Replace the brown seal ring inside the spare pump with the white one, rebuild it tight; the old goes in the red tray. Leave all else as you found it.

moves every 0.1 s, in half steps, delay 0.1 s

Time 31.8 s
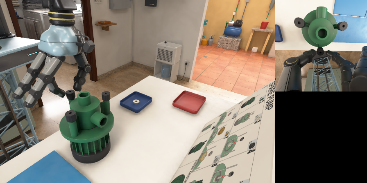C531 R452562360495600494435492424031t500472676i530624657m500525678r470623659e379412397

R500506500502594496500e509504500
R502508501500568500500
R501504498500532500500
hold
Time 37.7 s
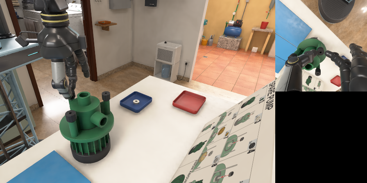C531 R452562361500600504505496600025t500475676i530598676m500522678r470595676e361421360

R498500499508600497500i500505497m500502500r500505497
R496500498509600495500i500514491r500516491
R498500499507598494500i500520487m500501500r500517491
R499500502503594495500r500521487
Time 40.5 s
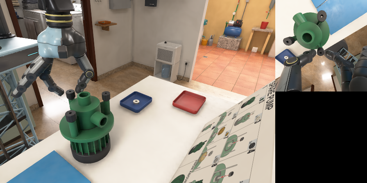C531 R452562360496600499403496477030t500472676i530625657m500525678r470624657e380412397

hold
Rt500500499
hold
Rt500504499m500497500
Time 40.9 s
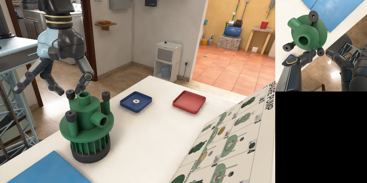C531 R452563360496600499401496489030t500472676i530625657m500525678r470624657e381413397

Rt500505500m500495500
hold
Rt500504500m500495500
Rt500499500m500495500
Rt500502499m500498499
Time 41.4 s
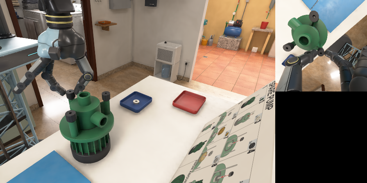C531 R452563360496600499401496488022t500475676i530625657m500520679r470624657e381413397

R500500500t500507498i500498502m500491497r500497503
Rt500512496i500494505m500485494r500494505
R500500500500486500500t500513495i500492507m500482492r500493506
R500500500500452500500t500513496i500492506m500481493r500492506
R500498500499420502500i500492506r500492506
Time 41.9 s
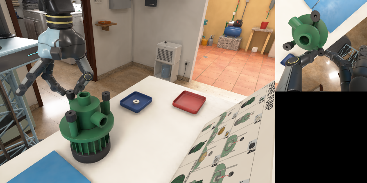C531 R452563360496600499402496481018t500477675i530619662m500519678r470618662e381413397

R500498500498404504500i500492506m500482493r500492506
R500498500497400505500i500492505r500492505
R499500502492400507500i500492505r500492505
R499500502490402507500i500493504r500492505e488496497
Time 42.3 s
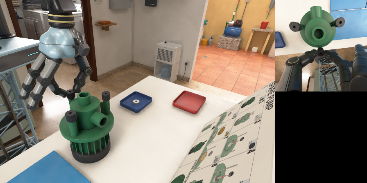C531 R452563360495600494437492423018t500477676i530609669m500519678r470609669e379413396

R499500502494408504500i500493504r500492505
R498500499497412501500i500493504m500481492r500492504
R498500499500416500500
R498500499500418500500i500496502r500495502
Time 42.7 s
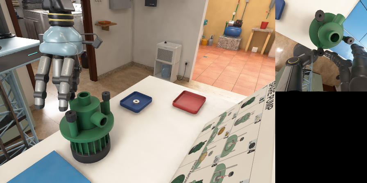C531 R452563361500599487499487401018t500478676i530601674m500519678r470599674e376412395

R499500497500422500500
R499500497501424498500
R499500497501424498500
R499500497500424500500i500498500r500498501
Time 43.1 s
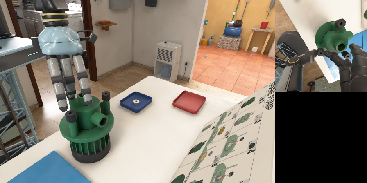C531 R452563361507599490553488416018t500478676i530598675m500519678r470596675e372411394

R499500497500426500500
R499500497500426500500i500498501e480502471
R499500497501426498500
R501500498503428499500
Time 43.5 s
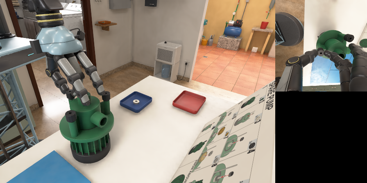C531 R452563360511599494589487457018t500478676i530596676m500519678r470595676e368411390

R501500498502426501500
R501500498500424500500
R501500498501422498500
R501500498503416499500
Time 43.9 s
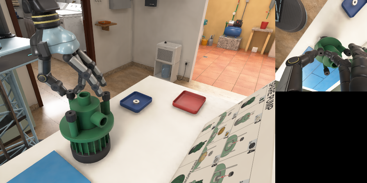C531 R452563360512599501599488509018t500478676i530595676m500519678r470594676e365412383

R503500499502412501500e483520437
R503500499499408502500
R503500499496404505500
R504500502493400506500
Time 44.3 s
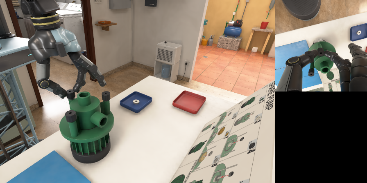C531 R452563360508599507573489568018t500478676i530595676m500519678r470594676e362416371

R504500502491400505500
R502500501492400503500
R502500501497400501500e490528445
R502500501500402500500
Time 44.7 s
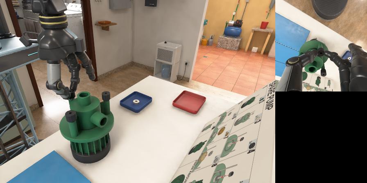C531 R452563360500600504509496600018t500478676i530595676m500519678r470594676e362420362

R500500500500402500500
R502500501500430500500
R502500501500468500500
hold
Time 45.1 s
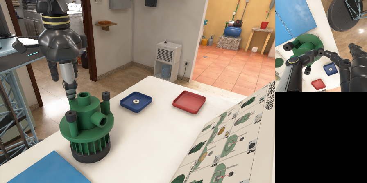C531 R452563360498600504453495588018t500478676i530595676m500519678r470594676e359426351

hold
Rt500508497m500487495
Rt500502499m500497499
R500500500500502500500t500499500m500501500
R500498500500510500500
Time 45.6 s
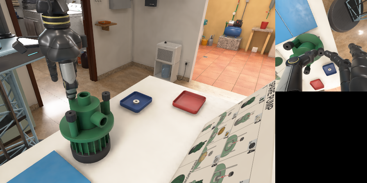C531 R452563360498600504452496588020t500477676i530595676m500520678r470594676e359426350

R500496500500540500500t500499500e503486521
R500494500500574500500t500499500m500501500
R499494502500594500500t500496500m500503500
R500496500500598500500t500495500m500504500
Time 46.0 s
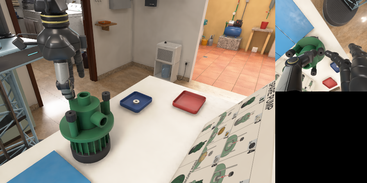C531 R452562360500600505487495599024t500475676i530595676m500522678r470594676e360423355

R500498500504598500500t500497500m500503500
R498500499508598497500t500499500i500514492r500515492
R496500498509598495500i500517491r500517491e495482540
R496500498507598494500i500519489r500517490
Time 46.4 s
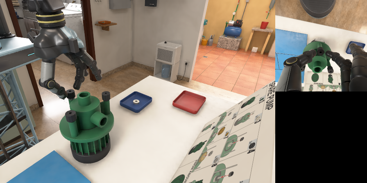C531 R452562360505600507555492583030t500472676i530602673m500525678r470601673e362418366

R498500499504594495500i500515490r500516489
R499500502502590496500i500511490r500514490
R499500502500586500500i500508493r500510492
R501498503500582500500i500505496
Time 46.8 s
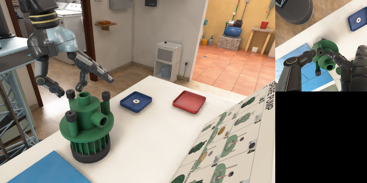C531 R452562360512599504595487529030t500472676i530618663m500525678r470622660e362414377

R502500501498580499500i500503497r500502498
R499500502498578499500i500505496r500505496
R499498502500576500500
R500498500499574502500i500503497r500503497
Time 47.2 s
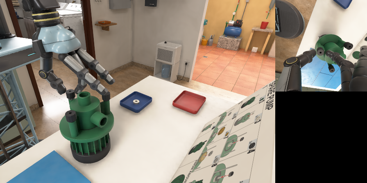C531 R452562360512599497595487472030t500472676i530622659m500525678r470623658e366411387

R500500500499574502500e515498520
R501500503497574501500
R500500500498576499500
R502500501498576499500
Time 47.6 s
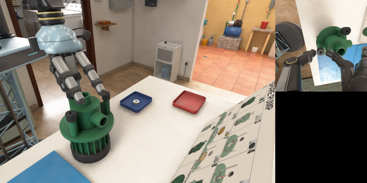C531 R452562360508599491567488427030t500472676i530624657m500525678r470625657e369410392

R502500501500576500500
R502500501499576502500
R500500500499578502500
R500500500499582502500
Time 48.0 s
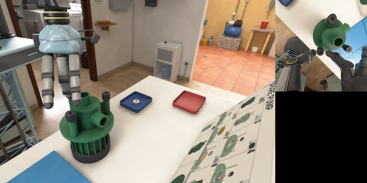C531 R452562360502599488517488402030t500472676i530624657m500525678r470625657e373411395

R503498499500584500500
R503500499503588499500e517506497
R500500500506594496500
R499500497507598494500
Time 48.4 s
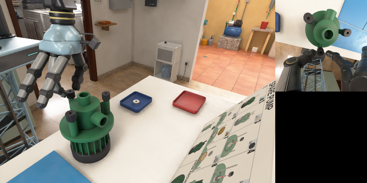C531 R452561360496599490456490411030t500472676i530624657m500525678r470625657e377412396

R498500499507596494500
R498504499504596495500
R500508500502594496500
R500506500501566498500
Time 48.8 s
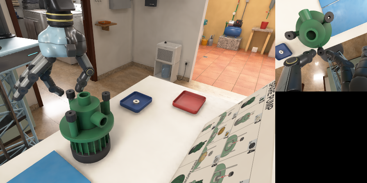C531 R452562360496600498408495461030t500472676i530624657m500525678r470625657e379412396

R500502500500528500500
hold
hold
Rt500501500m500498500
Rt500505500m500495500
